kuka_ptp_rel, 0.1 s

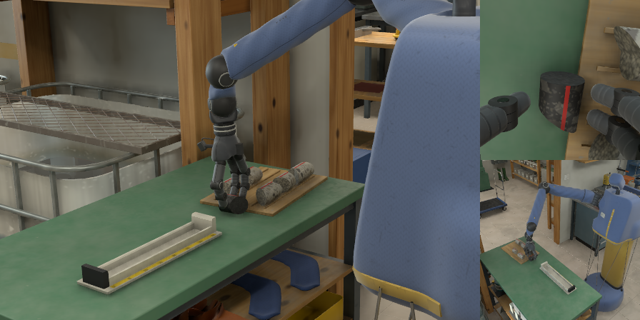R joints 110 28 -136 87 -57 21 -136, 854 -271 899, -6 -2 -100, 23 -97 0, 63, tips 0 -44 177, 15 42 178, -15 42 178. Torso joints 726. Base. Camera -567 1261 1644, 64 -71 -29, -75 -66 -3

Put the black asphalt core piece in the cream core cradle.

PTP_REL {A1 -1.96, A2 2.75, A3 3.46, A4 -0.70, A5 -0.34, A6 0.98, A7 -1.62}
GRIP(62.9)
